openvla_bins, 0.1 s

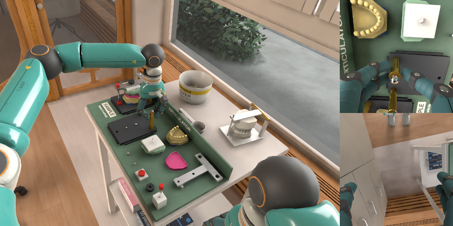R 111 262 435, -7 76 65, -40 -62 68, 126, tips 0 -75 146, 12 74 147, -12 74 147. L -67 5 903, -6 76 65, -84 31 -45, 15, tips 0 17 145, 12 -15 146, -12 -15 146. Camera 1553, 7 -76 -65

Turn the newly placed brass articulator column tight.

128 128 128 128 128 128 255 128 128 128 128 128 128 128 128 128 129 128 128 130 94 98 43 128 128 128 128 127 128 128 128 128
